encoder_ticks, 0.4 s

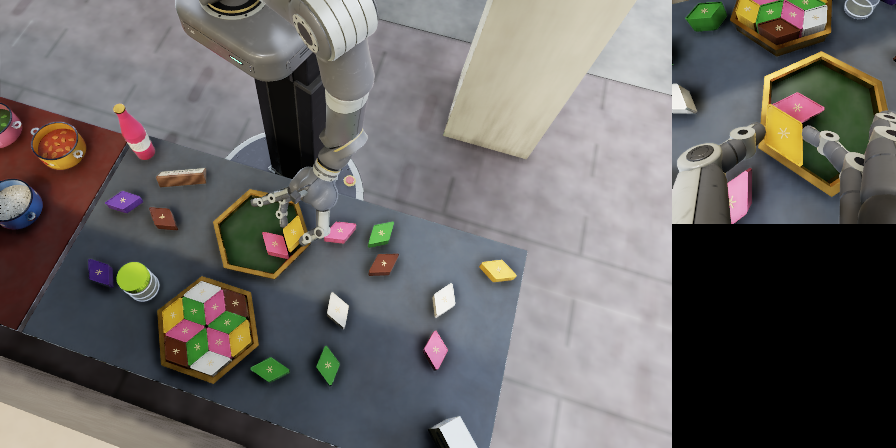R joints -71 64 8 126 86 -55 116, 286 319 879, 60 -6 -80, -10 -99 -1, 45, tips 0 -36 176, 30 115 165, 0 33 178, -30 115 165. Torso joints 971. Camera 628 681 2034, -33 -23 -92, -60 80 2
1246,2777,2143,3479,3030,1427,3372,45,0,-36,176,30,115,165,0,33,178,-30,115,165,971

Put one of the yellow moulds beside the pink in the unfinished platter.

1245,2804,2138,3462,3016,1425,3386,30,0,-34,175,30,120,161,0,30,177,-30,120,161,971
